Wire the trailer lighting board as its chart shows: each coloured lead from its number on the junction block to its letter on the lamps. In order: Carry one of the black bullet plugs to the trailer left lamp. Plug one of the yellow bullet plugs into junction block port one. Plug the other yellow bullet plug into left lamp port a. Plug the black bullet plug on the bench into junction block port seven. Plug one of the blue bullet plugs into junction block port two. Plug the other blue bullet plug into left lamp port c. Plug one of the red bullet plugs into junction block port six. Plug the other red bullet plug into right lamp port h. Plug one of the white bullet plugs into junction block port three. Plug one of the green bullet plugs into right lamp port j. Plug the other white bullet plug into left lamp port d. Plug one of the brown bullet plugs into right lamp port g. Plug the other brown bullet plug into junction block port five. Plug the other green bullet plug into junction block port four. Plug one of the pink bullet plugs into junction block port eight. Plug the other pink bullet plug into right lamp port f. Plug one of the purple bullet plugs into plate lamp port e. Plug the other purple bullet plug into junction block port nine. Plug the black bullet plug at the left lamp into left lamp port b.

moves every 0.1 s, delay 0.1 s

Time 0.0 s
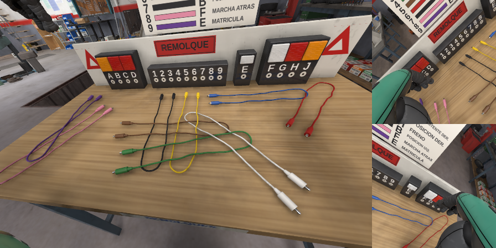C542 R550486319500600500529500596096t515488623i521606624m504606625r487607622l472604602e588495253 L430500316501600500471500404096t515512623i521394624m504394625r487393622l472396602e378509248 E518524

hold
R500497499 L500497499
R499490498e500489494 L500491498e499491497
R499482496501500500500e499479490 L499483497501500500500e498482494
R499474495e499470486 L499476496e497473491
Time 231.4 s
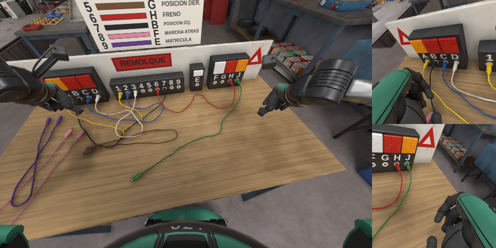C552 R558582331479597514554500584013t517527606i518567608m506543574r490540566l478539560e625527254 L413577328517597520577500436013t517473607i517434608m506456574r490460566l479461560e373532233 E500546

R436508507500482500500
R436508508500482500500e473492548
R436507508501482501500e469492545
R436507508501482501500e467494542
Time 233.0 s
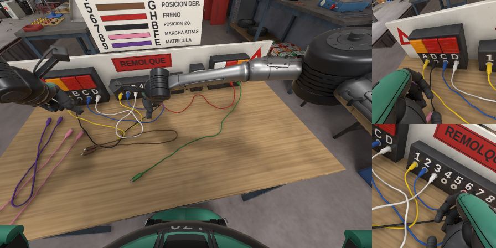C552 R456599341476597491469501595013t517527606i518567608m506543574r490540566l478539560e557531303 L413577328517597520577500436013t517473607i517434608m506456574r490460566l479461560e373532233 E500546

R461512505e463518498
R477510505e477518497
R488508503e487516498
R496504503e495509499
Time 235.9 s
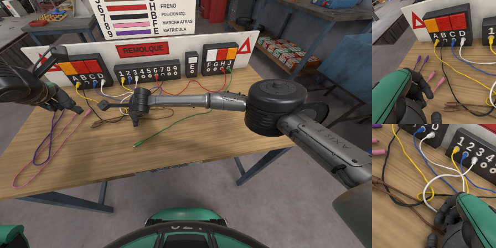C552 R444614342476597491466500594003t518534604i518560606m506544572r490540565l479539559e545551299 L413577328517597520577500436013t517473607i517434608m506456574r490460566l479461560e373532233 E500546

R500501500t499497502i499503502m500500502r500500501l500499501
hold
Ri499503501r500500501
Rt500497501
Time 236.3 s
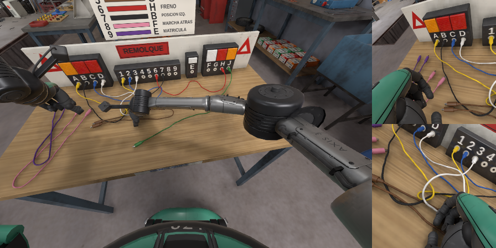C552 R444615342475597491466500594004t518533605i518561607m506543574r490540565l479539559e545552299 L413577328517597520577500436013t517473607i517434608m506456574r490460566l479461560e373532233 E500546

Rt500501501i500498501
R500500500t500503501i500496501
R500499500e500505499
Rt500504500i501495500e500506499 L500500500
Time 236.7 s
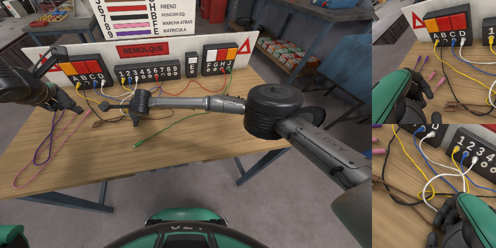C552 R444615342475597492466500594003t518534606i518560608m506543574r490540566l478539559e545551299 L413577328517597520577500436013t517473607i517434608m506456574r490460566l479461560e373532233 E500546

Ri501494500
hold
Rt500502500i500495499
Rt500502500i501495499
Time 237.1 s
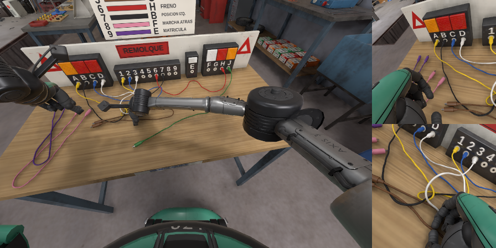C552 R444614342476597491466500594000t518537606i519554608m506543574r490540566l478539559e545553299 L413577328517597520577500436013t517473607i517434608m506456574r490460566l479461560e373532233 E500546

Rt500502500i501495499
R500498500t500503500i501495499
R500497500t499504500e501504499
R500493500t500504498i500496497e501503499
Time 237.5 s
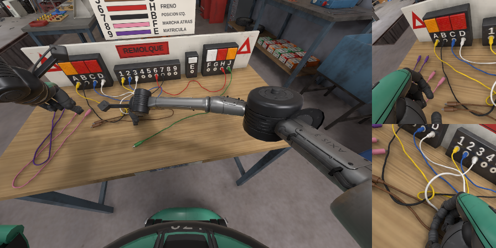C552 R444614342476597491466500594000t518538607i520551609m506543574r490540566l478539559e545553299 L413577328517597520577500436013t517473607i517434608m506456574r490460566l479461560e373532233 E500546

R500490500t501513492i502488491m500500498r500500498l500501498
R500488500t503521485i505481484m500500497r500500497l501500497
R501489499t503523483i505479482m500500497l501501497
R500492499m500500497r500500497l501501497
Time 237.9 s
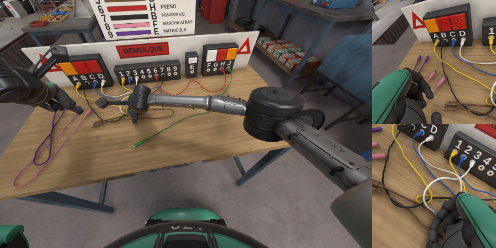C552 R444610342476597492466500594000t518539607i519551609m506544572r490540563l479539557e546552299 L413577328517597520577500436013t517473607i517434608m506456574r490460566l479461560e373532233 E500546

R500496500m500500497r500500497
Rm500500497l500500498
Rm500500497r500500497l500500498
Rm500500497l500500498
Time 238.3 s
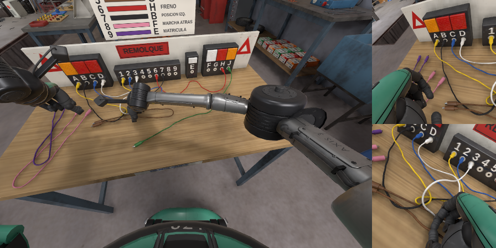C552 R444609342475597491466500594000t518539607i519551609m506544568r490540561l479540555e546552299 L413577328517597520577500436013t517473607i517434608m506456574r490460566l479461560e373532233 E500546

Rm500500497r500501497l500501498
R501498497m500500497l500501498
R502495490m500500497
R503491481m500501498r500501499l500501499
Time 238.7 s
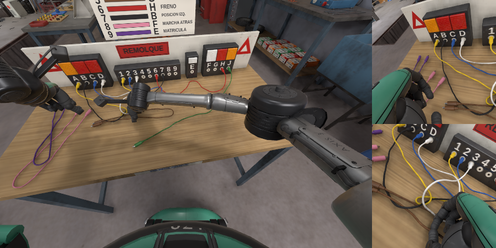C552 R444609341475597491466500594000t518539607i519551609m506544565r490541557l478541552e546552299 L413577328517597520577500436013t517473607i517434608m506456574r490460566l479461560e373532233 E500546

R504487471l500501499
R504484465m500501499r499501499
R504483462r499501499
R504484462
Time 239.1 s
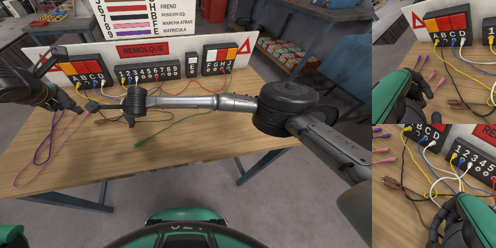C552 R446604330475597492466499594000t518539607i519551609m506545563r490542556l478542551e551550300 L413577328517597520577500436013t517473607i517434608m506456574r490460566l479461560e373532233 E500546

R505484462500499499500r500501499
R505484462
R504484462e503498501
R503485465
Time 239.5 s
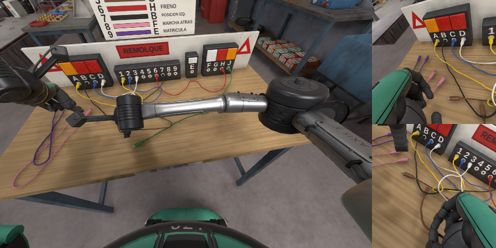C552 R448597313475597492466499594000t518539607i519551609m506545563r490543556l478542551e554548301 L413577328517597520577500436013t517473607i517434608m506456574r490460566l479461560e373532233 E500546

R503488471
R502491479500499500500
R501495486
R501497492
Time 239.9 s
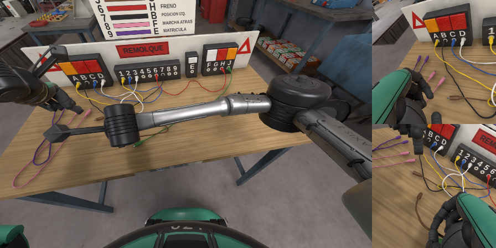C552 R448593304475597492465499594000t518539607i519551609m506545563r490543556l478542551e554547301 L413577328517597520577500436013t517473607i517434608m506456574r490460566l479461560e373532233 E500546

hold
R500499499
hold
hold
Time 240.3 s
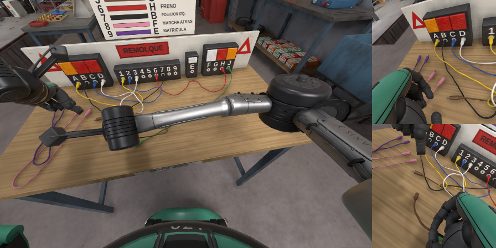C552 R449592303476597492465499594000t518539607i519551609m506545563r490543556l478542551e554547301 L413577328517597520577500436013t517473607i517434608m506456574r490460566l479461560e373532233 E500546

R501506498
R503514496
R506524493
R508530491
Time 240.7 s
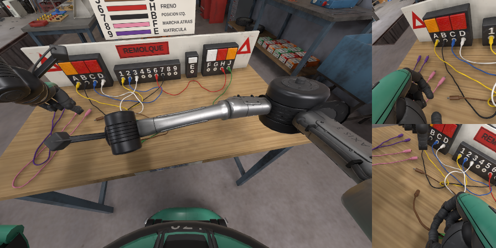C552 R449596302476597492465499594000t518539607i519551609m506545563r490543556l478542551e554548301 L413577328517597520577500436013t517473607i517434608m506456574r490460566l479461560e373532233 E500546

R509534490
R509533490
R507528492
R505522495e503513495
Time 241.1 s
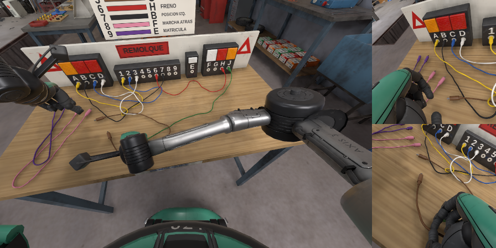C552 R453610298476597492465499594000t518539607i519551609m506545563r490543556l478542551e557555299 L413577328517597520577500436013t517473607i517434608m506456574r490460566l479461560e373532233 E500546

R502515498
R501510499
hold
hold
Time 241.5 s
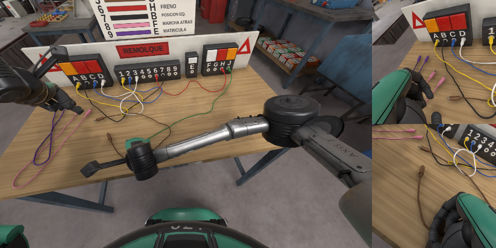C552 R453614297475597492465499594000t518539607i519551609m506545563r490543556l478542551e557558298 L413577328517597520577500436013t517473607i517434608m506456574r490460566l479461560e373532233 E500546

hold
Rt503520486i504482485m500500501r500500501l500500501
Rt501509493i501494493m500501503r500499504l501498502
Rt500494498i499510498m500500506r500498508l501499505
Rt500488500i498515499m500499506r500499505l500498504
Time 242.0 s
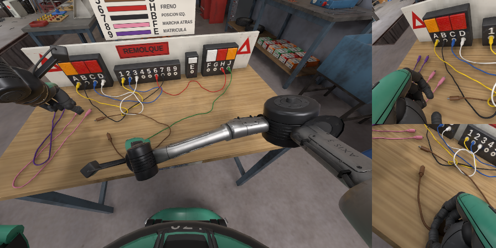C552 R453615297475597492465499594000t518539606i519552608m506545564r490542558l478541552e557558298 L413577328517597520577500436013t517473607i517434608m506456574r490460566l479461560e373532233 E500546

Rt500486502i498516500m500499505l500499503
Rt500488503i499509501r500500502
Rt499492501m500499505l500500502
Rt499494501i500499501r500500502
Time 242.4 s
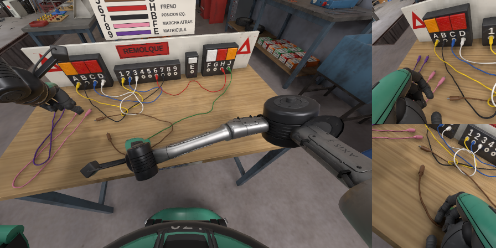C552 R453615297475597492465499594014t518527606i517568607m506544570r490541563l478540556e557558298 L413577328517597520577500436013t517473607i517434608m506456574r490460566l479461560e373532233 E500546

Rr500500502
R500500500t499498500i500499500l501500502
R501496499r500499502l501499502
R501489499t499500500i500498499
R500481503500502500500t500505499i501494498m500500498r500500498l500500499
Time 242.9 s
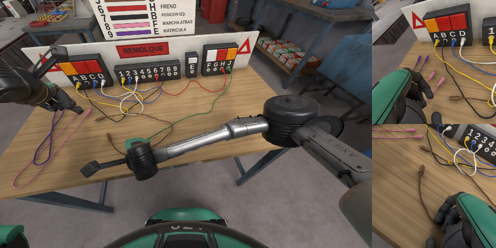C552 R454614297476597491465499594016t517524606i517567608m506543574r490540566l479539559e557557298 L413577328517597520577500436013t517473607i517434608m506456574r490460566l479461560e373532233 E500546

R501476509500504500500t501509498i502491497m500500497r500500497l501500497
R502474523500511500500t501501500i500501500m500500501r500500501l500500501
R504475541500520500500t500499501i499505502r500500502l500500502
R505480556500526500500l500500502
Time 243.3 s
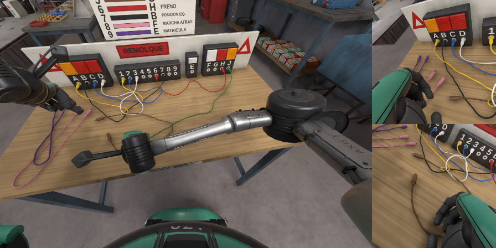C552 R454606301475597493471499596007t518530605i519560606m506543572r490540564l479539557e557554299 L413577328517597520577500436013t517473607i517434608m506456574r490460566l479461560e373532233 E500546

R506487562500529500500
R506495563500528500500e483500500
R506501564500527500500e480502498
R505507557500522500500e480502498
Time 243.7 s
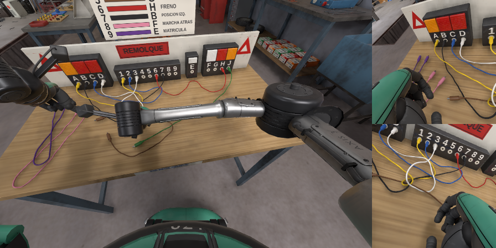C552 R456600325474597502508500600013t517527606i517567608m506543575r490540566l479539559e552551300 L413577328517597520577500436013t517473607i517434608m506456574r490460566l479461560e373532233 E500546

R504509546501515500500e483501498
R503512530501508500500
R502512518501504500500
R501509508
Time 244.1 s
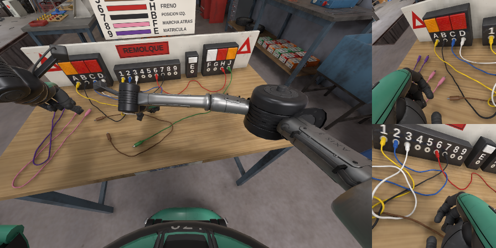C552 R458603344476597507531501595013t517527606i517567608m506543575r490540566l479539559e546552299 L413577328517597520577500436013t517473607i517434608m506456574r490460566l479461560e373532233 E500546

R500505502
R500501500
hold
hold
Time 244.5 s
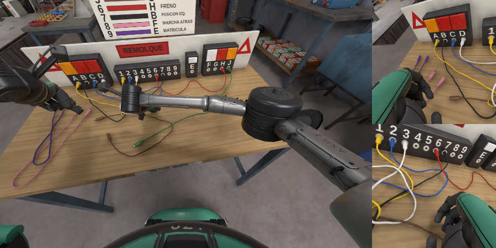C552 R458606346476597508532500595013t517527606i517567608m506543575r490540566l479539559e545553299 L413577328517597520577500436013t517473607i517434608m506456574r490460566l479461560e373532233 E500546

hold
R501511502t500503500i500497500
R501522505500499500500t500502499i500498499
R501524504t501508497i502492496m500500498r500500498l500500498
R500516502t500503500i500498500m500501500r500500499l501500500
R500510500t501504499i501495499m500500499r500500499l500500499
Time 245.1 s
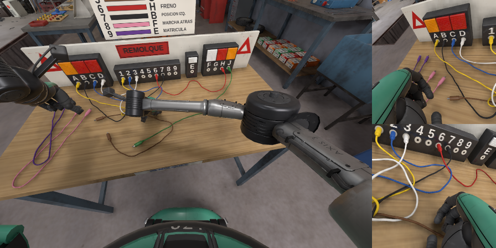C552 R458612348476597508531500595008t517530605i518564607m506543574r490540566l479539559e545555298 L413577328517597520577500436013t517473607i517434608m506456574r490460566l479461560e373532233 E500546

R500506499t500497502i499502502m500500501r500500501l500500501
R500503499t500500499i500498500
Rt499498501i499502501
Rt499498502i499502501
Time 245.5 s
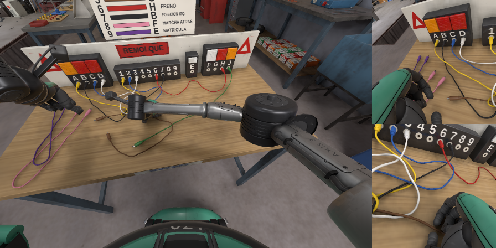C552 R458615348476597508531500595004t518532605i518561607m506543574r490540566l478539559e544556298 L413577328517597520577500436013t517473607i517434608m506456574r490460566l479461560e373532233 E500546

Ri499503502
Rt499497503i499503502
Rt499503501i500497501
R500502500t500503501i501496501
R500502500i501495500
Rt500503500i501495500
Ri500495500
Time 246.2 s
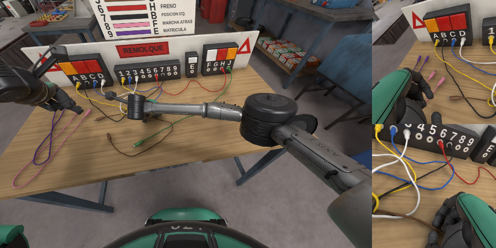C552 R458615348476597508531500595000t518535606i519558608m506543574r490540566l478539559e544556298 L413577328517597520577500436013t517473607i517434608m506456574r490460566l479461560e373532233 E500546

Ri500495500
Rt500502500i500495500
Rt500502501i501496500
R500501499t500503500i501495499
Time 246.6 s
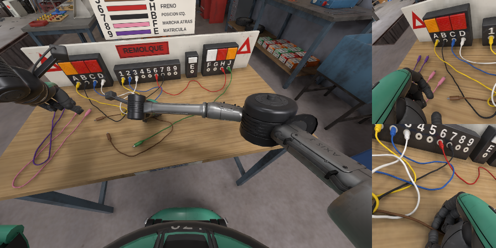C552 R458615348476597508531500595000t518537606i519553608m506543574r490540566l478539559e544556298 L413577328517597520577500436013t517473607i517434608m506456574r490460566l479461560e373532233 E500546

R500500499t500504500
R500497500t500499500i500499500
R500493500t500508496i501492495m500500499r500500499l501500499
R500489500t502516489i503484488m500500497r500500497l501500497
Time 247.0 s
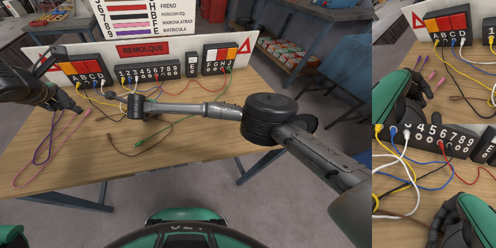C552 R458614348476597508531500595000t518537607i519552609m506543574r490540566l478539559e544556298 L413577328517597520577500436013t517473607i517434608m506456574r490460566l479461560e373532233 E500546

R500487499t502518489i504484488
R500489500t501513493i503488492m500500497r500500497
Rt501509496i502491495m500500497r500500497l501500498
Rt501509495m500500497l501501498
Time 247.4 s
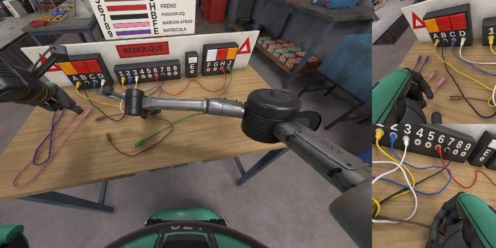C552 R458610348476597508531500595000t518540605i519550607m507543571r490540563l479539556e545554298 L413577328517597520577500436013t517473607i517434608m506456574r490460566l479461560e373532233 E500546

R501500500t501510495i502491494m500500497r500500497l500501498
Rm500500497r500500497l500500498
Rm500500497l500500498
R500499499m500500497r500501497l500501498
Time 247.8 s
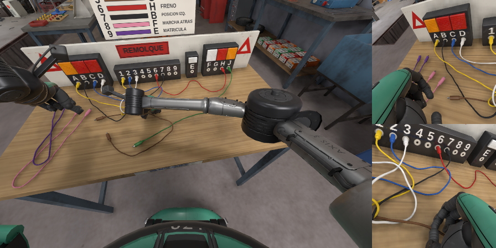C552 R458610348476597508531500595000t518540606i519550607m507543567r490540559l479540554e545554298 L413577328517597520577500436013t517473607i517434608m506456574r490460566l479461560e373532233 E500546

R502496494500499500500m500500497l500501498
R504492487500497500500m500501498
R509487478500493500500m500501498r499501499l500501499
R512483471500489500500m500501499
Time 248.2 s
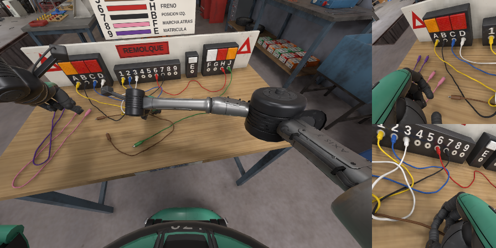C552 R459608344475597508529500596000t518540606i519550607m507544564r490541557l479541551e547553299 L413577328517597520577500436013t517473607i517434608m506456574r490460566l479461560e373532233 E500546

R514481467500486500500t501511494i502490493r499501499e534496502
R515480467500484500500t502513492i503488491r500502499
R515481467499483500500t502515491i503486490
R515480468499483500500t502517489i504484488
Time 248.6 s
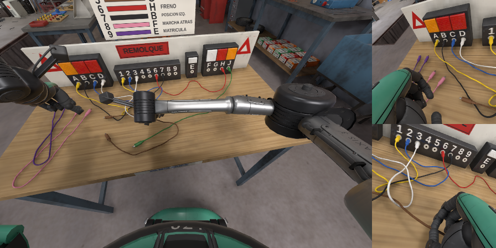C552 R465599330474597502507499600000t518540606i519550607m507545563r490543556l478542551e562551300 L413577328517596520577500436013t517473607i517434608m506456574r490460566l479461560e373532233 E500546

R515480467499483500500t502519487i504483486
R515480467500482500500t503521485i505481484
R515480467500482500500
R516480468500481500500
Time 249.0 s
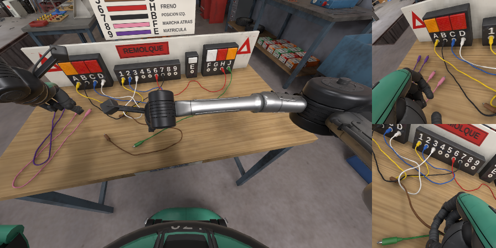C552 R472592317474596497483499599000t518540606i519550607m507545563r490543556l478542551e574547299 L413577328517596520577500436013t517473607i517434608m506456574r490460566l479461560e373532233 E500546

R516480468499481499500
R515481469499482499500
R513483473499484500500
R510487479499487500500
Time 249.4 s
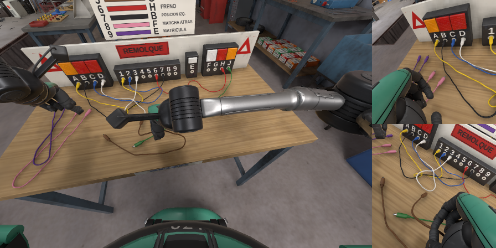C552 R477585306476597491462499593000t518540606i519550607m507545563r490543556l478542551e582543297 L413577328517596520577500436013t517473607i517434608m506456574r490460566l479461560e373532233 E500546

R507491486499491500500
R505494491500494500500t503520487i505482486
R502497495t502516490i503485489m500501499r500500499l500501499
Rt501511494i502489493m500501498r500501499
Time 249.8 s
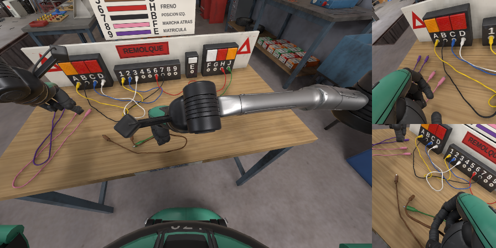C552 R480582300477597488452499588000t518540606i519550607m507545563r490543556l478542551e588541295 L413577328517597520577500436013t517473607i517434608m506456574r490460566l479461560e373532233 E500546

Rt501510494i502490494m500501499
hold
Rm500500501
Rr500499500l500499501
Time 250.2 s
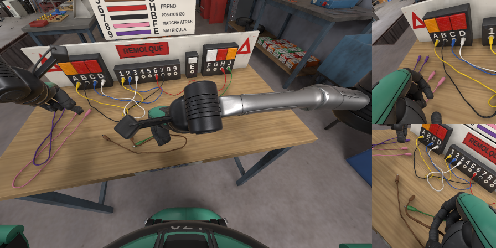C552 R480582300477597488452499588000t518540606i520550608m507546562r490544555l478543550e589541295 L413577328517597520577500436013t517473607i517434608m506456574r490460566l479461560e373532233 E500546

hold
R501497501
R505489503
R512481506
R525478511500502500500
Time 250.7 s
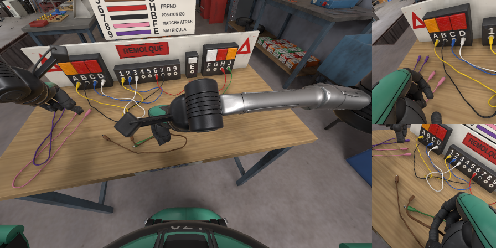C552 R480580301477597488452499588000t518540606i520550608m507546562r490543555l478542551e589540294 L413577328517597520577500436013t517473607i517434608m506456574r490460566l479461560e373532233 E500546

R536483514500503500500
R544497515499504500500
R545512515499504500500
R543524513499504499500
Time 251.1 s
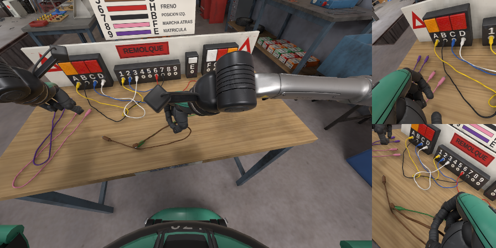C552 R493574306476596489455499589000t518540606i520550608m507546562r490543555l478542551e601537287 L413577328517596520577500436013t517473607i517434608m506456574r490460566l479461560e373532233 E500546

R540530512500504499500i502490493l501500500
R537534510500504500500t501513492i502488491
R535537509500503500500t501511493i502489492
R532540508500503500500t501513492i502488491
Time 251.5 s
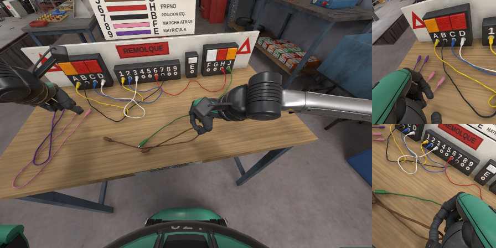C552 R511587311476596490461500592000t518540606i520550608m507546562r490543555l478542551e617542270 L413577328517596520577500436013t517473607i517434608m506456574r490460566l479461560e373532233 E500546

R530541508500503500500t502515491i503486490
R528543507t502517489i503484488
R525542506501502499500t502519487i504482486
R519536504t503521485i505481484
